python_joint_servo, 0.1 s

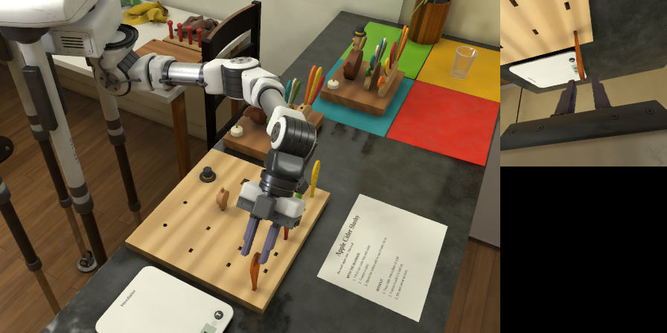R joints 9 99 78 64 65 76 -142, 659 -538 145, -23 -54 -81, 92 -39 0, 26. Torso joints 688. Base. Camera 691 -1056 844, -6 73 -68, 99 10 2
arm.servo_j([0.163, 1.726, 1.355, 1.117, 1.139, 1.332, -2.473])
arm.gripper.move(0.026)
torso.move(0.688)
base.move(0.000, 0.000, 0.000)

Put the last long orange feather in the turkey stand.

arm.servo_j([0.145, 1.694, 1.378, 1.159, 1.159, 1.289, -2.481])
